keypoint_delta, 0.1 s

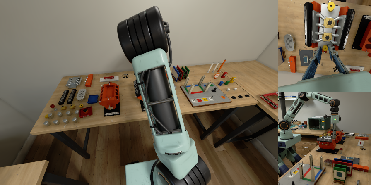R 47 436 584, 0 100 -1, -86 -1 -51, 27. Base. Camera 1393, 0 71 70, 100 0 0

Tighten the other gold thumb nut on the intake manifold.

R498493500507501506497501493 B500500500
